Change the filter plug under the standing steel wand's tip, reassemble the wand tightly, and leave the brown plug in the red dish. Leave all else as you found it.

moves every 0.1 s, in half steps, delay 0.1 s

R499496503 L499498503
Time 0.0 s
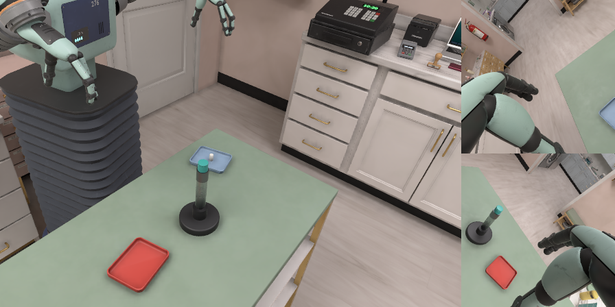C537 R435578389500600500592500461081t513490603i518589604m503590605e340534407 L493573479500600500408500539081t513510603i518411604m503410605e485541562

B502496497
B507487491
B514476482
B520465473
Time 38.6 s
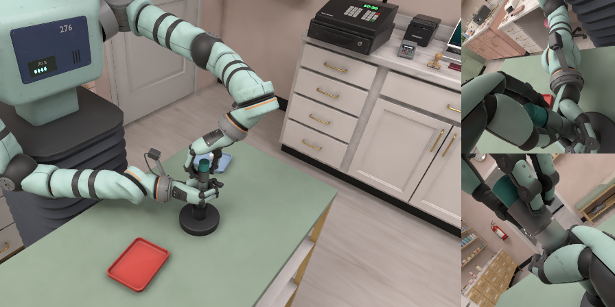C537 R507641404583500555555500417000t519552593i517535559m504533558e385648409 L496626396500600500591500542022t513480604i520446605m505445605e495586473

L499496503499408498500t502489497m500505498
L499496503499398498500t502488497i499506499m500506498
L498496501498394501500t502486496i499507498m500507497
L497496499498392501500t502484496i499508498m500508497
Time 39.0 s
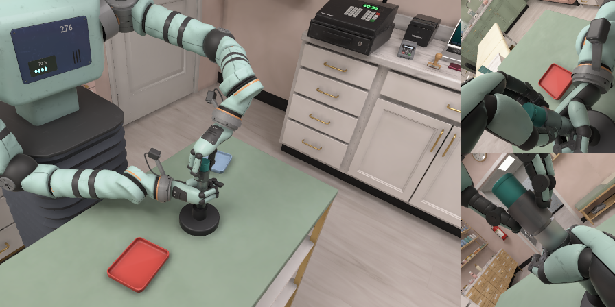C537 R507641404583500555555500417000t519552593i517535559m504533558e385648409 L497626396501600501541498591021t513479604i520445605m505445605e501584489

L496496500498392501500t502482495i499509497m500509496
L496496500498392501500e500468496
L497496499499392498500t502483495
L497496499499392498500m499509497
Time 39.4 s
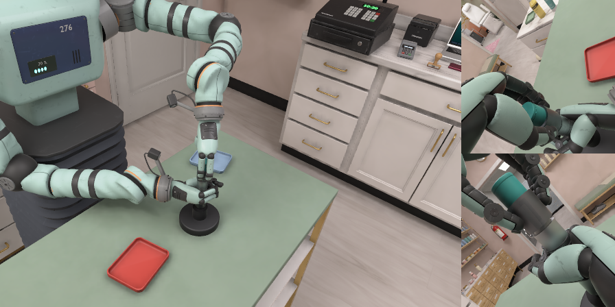C537 R507641404583500555555500417000t519552593i517535559m504533558e385648409 L496626396499600501461499592020t512478604i521446605m506445605e502576489

L498496501499392498500
L498496501501392497500
L497496499501390497500e457456409
L497496499501390497500e445448406
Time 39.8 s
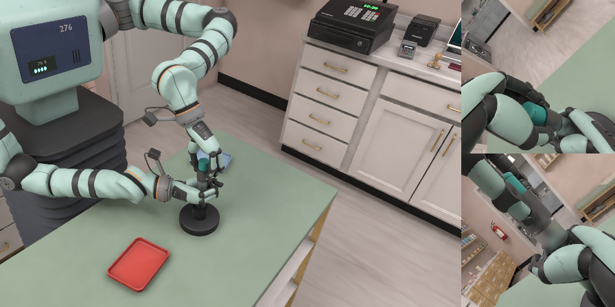C537 R507641404583500555555500417000t519552593i517535559m504533558e385648409 L497626396499600500406499535020t513478604i521446605m505445605e495568473

L498496501503392497500
L497496503504398499500e431464414
Re502498495 L495498504504410499500e413444417
L496496501501432497500e412444430
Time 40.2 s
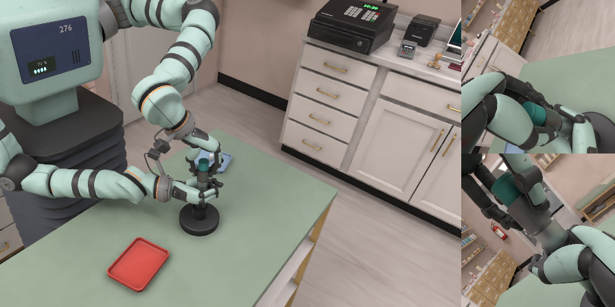C537 R507641404583500555555500417000t519552593i517535559m504533558e385649409 L496626397499600500409499458020t513478604i521446605m505446605e480557455

L499494498499466498500e445472460
L500496500499490498500
L501496504
Lt503483495
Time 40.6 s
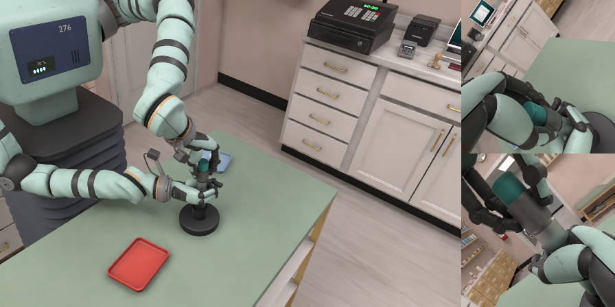C537 R507641404583500555555500417000t519552593i517535559m504533558e385648409 L496626396500600500422500438020t513478604i521446605m505446605e473553450

hold
Lt503485496i498508498m500507497
L496496501500504500500t501494499i499503499m500503499
L498496501500506500500t499500500i500499500m500499500
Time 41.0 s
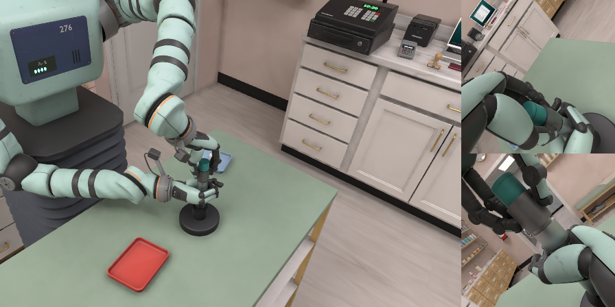C537 R507641404583500555555500417000t519552593i517535559m504533558e385648409 L497626396500600500421500438020t514478604i520445605m505446605e473553451

L499496503500516500500t499501500
L499496503500530500500t499501500i500499500m500498500
L498498501500558500500t499502500i500498500m500498500
L498498501500588500500t499504500i500495500m500495500
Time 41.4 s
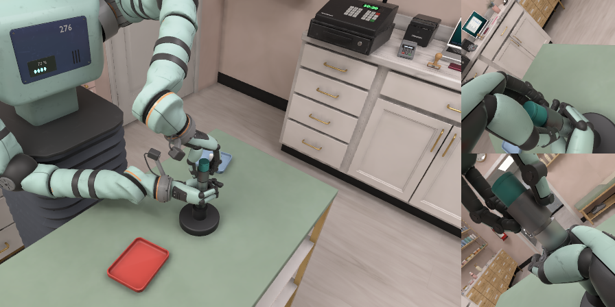C537 R507641404583500555555500417000t519552593i517535559m504533558e385648409 L497626396500600500411500454025t513481605i521444605m505444605e477550455

L499498503500604500500t499505500i500495500m500494500
L498496501500608500500t500502500
L498496501498608501500m501498500
L498498501499610503500i499499500m501499500
